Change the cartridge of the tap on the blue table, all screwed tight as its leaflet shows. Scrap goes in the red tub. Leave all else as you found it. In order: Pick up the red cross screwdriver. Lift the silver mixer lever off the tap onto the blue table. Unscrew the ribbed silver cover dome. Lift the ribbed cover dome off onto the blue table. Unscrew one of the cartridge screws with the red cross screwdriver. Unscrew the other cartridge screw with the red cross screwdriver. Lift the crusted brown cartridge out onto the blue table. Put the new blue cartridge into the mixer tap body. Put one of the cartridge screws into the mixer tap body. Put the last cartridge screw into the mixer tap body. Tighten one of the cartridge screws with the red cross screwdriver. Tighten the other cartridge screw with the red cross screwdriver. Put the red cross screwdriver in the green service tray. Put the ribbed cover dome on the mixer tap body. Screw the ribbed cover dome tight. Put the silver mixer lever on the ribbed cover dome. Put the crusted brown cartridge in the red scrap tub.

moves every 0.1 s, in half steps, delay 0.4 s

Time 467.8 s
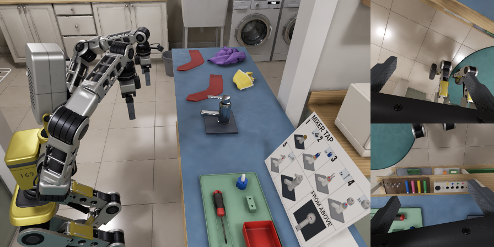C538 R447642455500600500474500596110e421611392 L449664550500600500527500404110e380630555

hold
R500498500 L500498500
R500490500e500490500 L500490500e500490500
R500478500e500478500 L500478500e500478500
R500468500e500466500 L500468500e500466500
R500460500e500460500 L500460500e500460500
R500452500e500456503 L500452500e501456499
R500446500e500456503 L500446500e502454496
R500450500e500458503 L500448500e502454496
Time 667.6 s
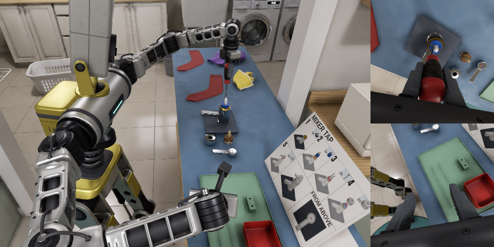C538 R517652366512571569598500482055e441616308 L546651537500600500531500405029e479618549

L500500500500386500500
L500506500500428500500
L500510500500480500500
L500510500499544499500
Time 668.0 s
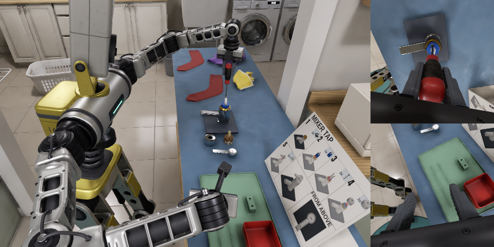C538 R517652366513571569598500482055e441616308 L546651537500600500597500475029e479618549

L501508499499594499500
L501508499500618500500e500498500
L501508499500624500500e499496501
L503508500499624499500e497498503
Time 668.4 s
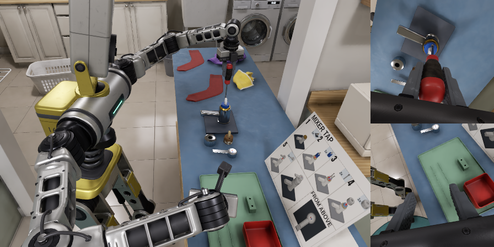C538 R517652366513571569598500482055e441616308 L546652537500600500596500527029e479619550

L503508500497624500500
L503508500497624500500
L501508499499624499500
L501508499499624499500
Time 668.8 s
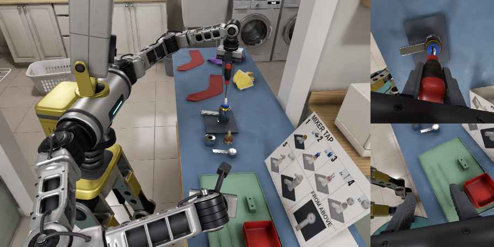C538 R517653366513571569598500482055e441616308 L546652537500600501593501463029e479618550

L501508499497624500500
L503508497499624501500e497496500
L503508497500624500500
L501508499497624500500
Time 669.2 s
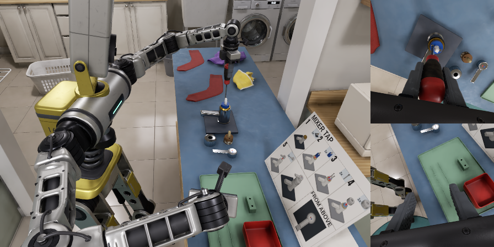C538 R517652366513571570598500482055e441616308 L546652537500600501519501402029e479619550

L501508499497624500500
L501508499497624500500
L500508497500624500500
L501508499499624501500e496498501
